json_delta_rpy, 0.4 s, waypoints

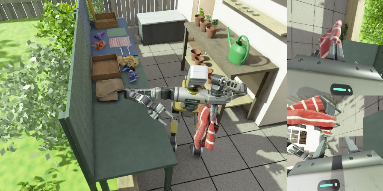R 393 -164 1044, 31 83 -47, 47 -56 -68, 60. L 454 96 1209, 42 0 -91, 30 -94 14, 3. Base. Camera 1346 -131 2112, -73 -16 -66, -18 98 -3

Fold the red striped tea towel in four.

{"right": {"position": {"x": -0.1, "y": 0.1, "z": 0.0}}, "left": {"position": {"x": -0.4, "y": -0.5, "z": 0.1}, "rotation": {"roll": 0.0, "pitch": -0.1, "yaw": 0.0}, "grip": 0.05}, "base": {"forward": 0.0, "left": 0.0, "turn_left": -14.7}}
